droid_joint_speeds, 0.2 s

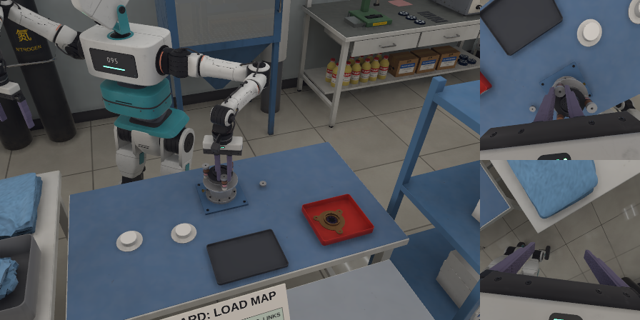R joints -26 129 23 115 -60 69 -144, 395 -322 227, 0 0 -100, 0 -100 0, 128. L joints 99 98 -99 106 89 -90 -156, 327 529 145, 0 0 -100, 28 -96 0, 25. Torso joints 385. Base. Camera 1271 948 1068, -72 -27 -63, -35 94 0

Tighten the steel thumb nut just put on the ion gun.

[0.00, 0.00, 0.00, 0.00, 0.00, 0.00, 0.00, 0.00, -0.03, -0.01, 0.03, 0.01, 0.01, 0.00, -0.32, 1.00, -0.001, 0.000, 0.000, 0.00]
